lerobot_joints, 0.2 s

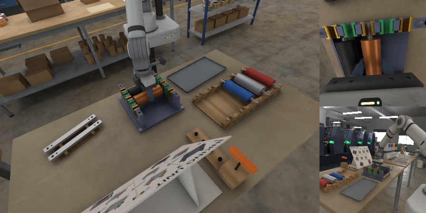R joints 17 48 87 0 45 -118, 642 -180 62, -1 0 -100, 98 19 -1, 47. Torso joints 568. Base. Camera 1176 -272 552, -66 17 -73, 35 93 -9
{"j1.pos": 17.2, "j2.pos": 47.6, "j3.pos": 87.3, "j4.pos": -0.1, "j5.pos": 45.4, "j6.pos": -117.8, "grip.pos": 43, "t1.pos": 567.8, "forward.pos": 0.0, "left.pos": 0.0, "turn_left.pos": 0.0}

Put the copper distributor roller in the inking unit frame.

{"j1.pos": 17.2, "j2.pos": 47.8, "j3.pos": 87.4, "j4.pos": -0.1, "j5.pos": 45.0, "j6.pos": -117.8, "grip.pos": 34, "t1.pos": 568.1, "forward.pos": 0.0, "left.pos": 0.0, "turn_left.pos": 0.0}
